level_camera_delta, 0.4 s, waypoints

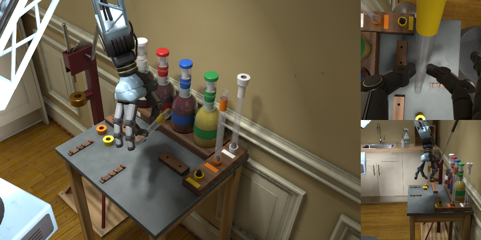R -85 741 868, 30 91 -28, -69 0 -73, 14, tips 0 -20 175, 30 95 176, 0 18 177, -30 95 176. Camera 935, 1 63 77, 100 -1 0

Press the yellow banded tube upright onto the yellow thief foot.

R578470474470501468486t500531484i500500500m500454471r500499500
